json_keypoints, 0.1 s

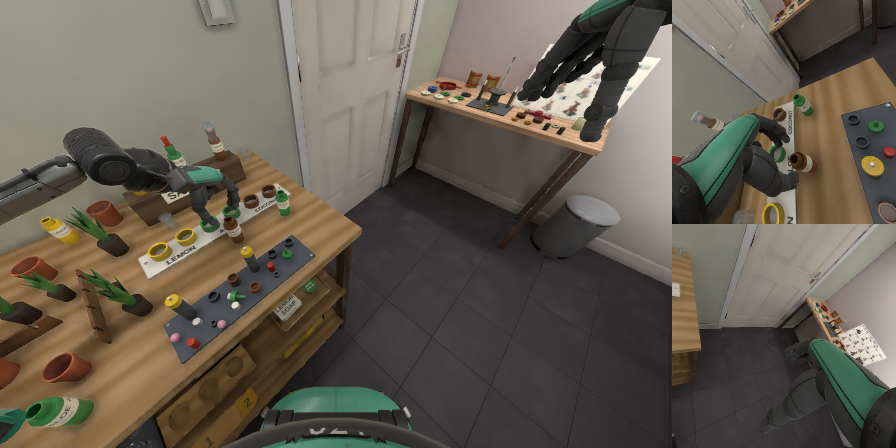R 425 -275 349, 0 -1 -100, 100 0 0, 96, tips 15 -12 123, 21 106 124, 4 106 125, -13 107 122, -28 104 102. L 486 253 106, 0 -1 -100, -93 37 -1, 46, tips 15 -17 124, 24 -77 125, 7 -78 125, -10 -40 66, -21 -39 59. Base. Head 0 42. Camera 133 0 463, 66 0 -75, 0 -100 0
{"right": {"points": [425.5, -273.9, 469.1, 367.0, -274.9, 349.3, 483.0, -275.0, 348.8], "thumb": [14.9, -12.0, 123.1], "index": [21.1, 105.6, 124.2], "middle": [3.9, 106.3, 125.3], "ring": [-12.6, 106.7, 121.6], "little": [-28.1, 104.4, 102.2]}, "left": {"points": [485.4, 254.7, 226.2, 455.2, 265.5, 105.9, 516.2, 241.0, 106.4], "thumb": [14.5, -16.5, 123.9], "index": [23.9, -77.0, 125.5], "middle": [6.7, -77.7, 125.2], "ring": [-9.8, -40.3, 66.0], "little": [-21.4, -39.1, 59.2]}, "base": [0.0, 0.0, 0.000], "head": [0.000, 0.733]}

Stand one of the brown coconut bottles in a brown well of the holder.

{"right": {"points": [425.6, -273.9, 469.1, 367.1, -274.8, 349.3, 483.1, -274.9, 348.8]}, "left": {"points": [486.5, 253.8, 217.8, 456.3, 265.7, 97.7, 517.4, 241.1, 98.0], "thumb": [14.6, -16.4, 123.9], "index": [24.1, -77.1, 124.9], "middle": [6.8, -77.8, 125.2], "ring": [-9.6, -40.4, 65.6], "little": [-21.9, -39.0, 59.4]}, "base": [-0.2, 0.0, 0.000]}
